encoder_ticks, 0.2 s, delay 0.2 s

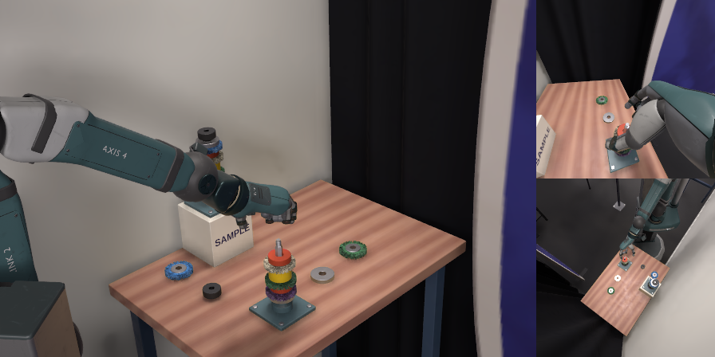R joints 41 -11 137 5 48, 423 -268 192, 54 12 -83, 22 -97 1, 46, tips 15 5 124, 15 88 125, 6 44 74. Torso joints 531. Base. Camera -677 -455 847, 88 14 -46, 13 -99 -6
2513,1927,3603,2109,2589,46,15,5,124,15,88,125,6,44,74,531,0,0,2048

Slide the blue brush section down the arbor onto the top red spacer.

2440,1931,3558,2213,2455,46,15,4,124,15,88,125,6,43,74,531,0,0,2048
